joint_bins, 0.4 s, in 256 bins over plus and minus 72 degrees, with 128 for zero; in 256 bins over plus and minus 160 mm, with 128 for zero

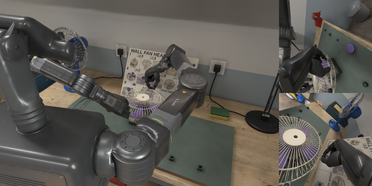R joints 92 28 -90 45 123 -75 -64, 612 -183 155, -2 0 -100, 21 98 -1, 1, tips 16 36 125, 16 60 127, 7 44 66, -10 42 59, -21 41 53. L joints 109 21 -112 121 61 -28 0, 366 -91 148, 53 -18 -83, 34 94 1, 14, tips 15 -27 124, 15 -67 126, 6 -44 74, -10 -40 65, -21 -40 58. Torso joints 351. Base. Camera -286 -301 714, 82 17 -55, 20 -98 -1

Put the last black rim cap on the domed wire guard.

128 128 128 128 128 128 128 0 127 128 128 128 128 128 128 128 128 128 128 128 128 128 128 129 133 123 116 202 131 53 38 128 128 128 128 128 128 128 128 128 128 128 129 128 129 128 128 128 128 128
